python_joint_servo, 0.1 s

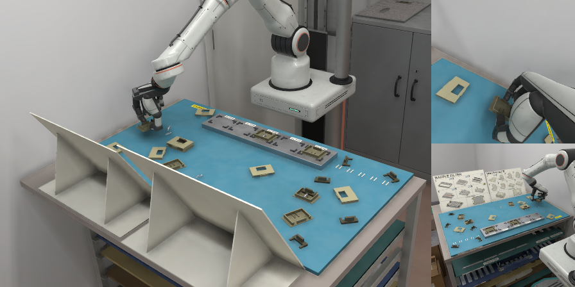R joints 3 34 88 -65 83 93, 654 -177 41, 1 -2 -100, -21 -98 2, 22, tips 24 36 155, 24 97 156, 9 62 90, -14 58 81, -31 59 73. Torso joints 427. Base. Camera 1700 1137 904, -63 -60 -50, -66 75 -7
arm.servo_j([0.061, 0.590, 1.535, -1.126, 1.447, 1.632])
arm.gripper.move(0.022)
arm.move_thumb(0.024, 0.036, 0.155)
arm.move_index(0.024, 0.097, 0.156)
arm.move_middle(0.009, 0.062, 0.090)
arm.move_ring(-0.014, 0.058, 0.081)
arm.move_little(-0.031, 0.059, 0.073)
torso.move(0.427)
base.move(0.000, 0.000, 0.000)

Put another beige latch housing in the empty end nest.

arm.servo_j([0.016, 0.582, 1.526, -1.118, 1.656, 1.723])
arm.gripper.move(0.008)
arm.move_thumb(0.024, 0.041, 0.154)
arm.move_index(0.025, 0.092, 0.155)
arm.move_middle(0.009, 0.064, 0.090)
arm.move_ring(-0.014, 0.060, 0.080)
arm.move_little(-0.030, 0.059, 0.072)
